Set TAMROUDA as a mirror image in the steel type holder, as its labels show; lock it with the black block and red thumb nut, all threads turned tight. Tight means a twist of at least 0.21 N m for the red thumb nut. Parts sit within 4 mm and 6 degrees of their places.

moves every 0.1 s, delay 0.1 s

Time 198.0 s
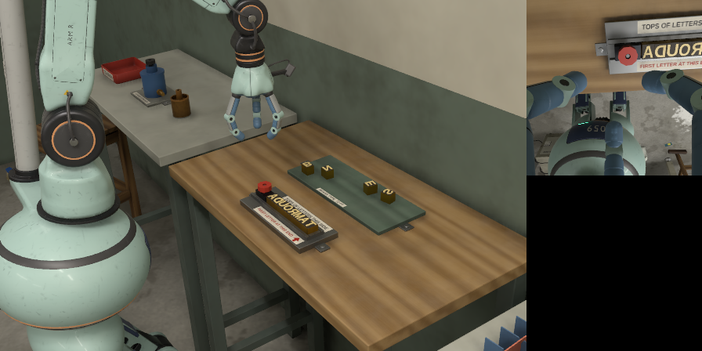C529 R486645565500600500501500400051t500467646i529517647m470517647e416535547

R501503496500477500500t500504500i496498500m504498500
R501507495500475500500t500510498i488493496m512493496
R502511495500475500500t500519493i477487489m523487489
R502517495500475500500t500498501i503501501m498501501
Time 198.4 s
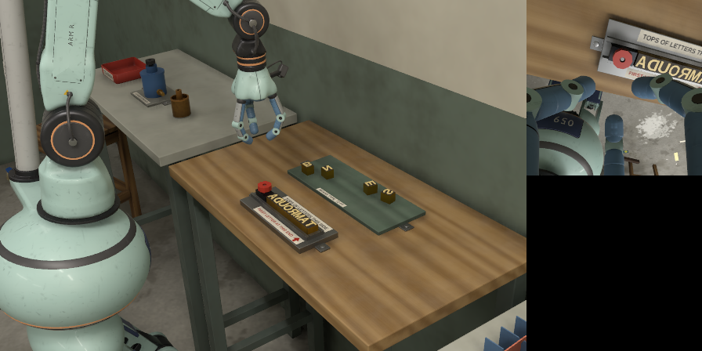C529 R487648563500600500537500407022t500479644i515509643m484509643e418535547

R502522495500476500500
R502525495500476500500
R502524496501477500500
R501524497501481500500
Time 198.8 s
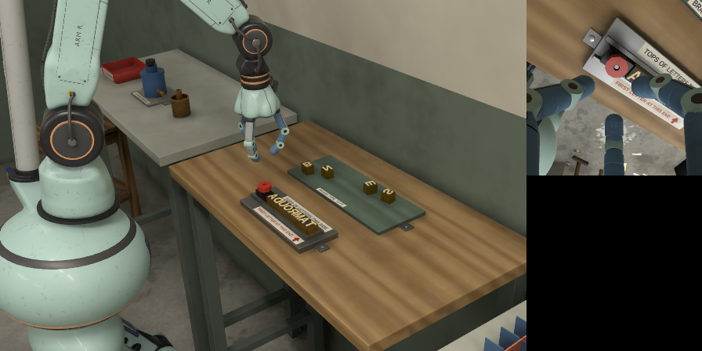C529 R488658561500600500568500426040t500471647i524514646m476514646e425537549

R500525497500487500500
R500525498500492500500
R501523499500496500500
R500522500
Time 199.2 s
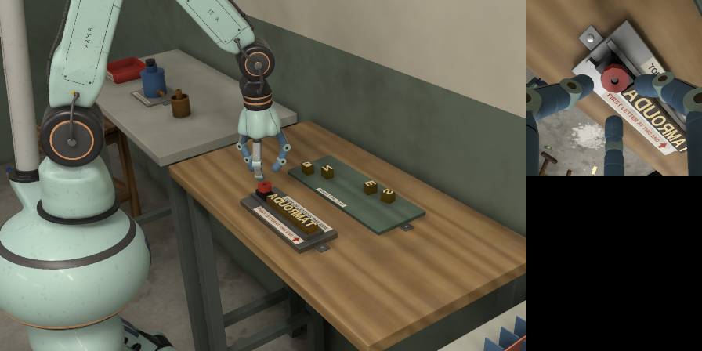C529 R488668560500600500577500436041t500471647i525514646m475514646e431539550

R500518500
R500512500
R500508500
R500505500
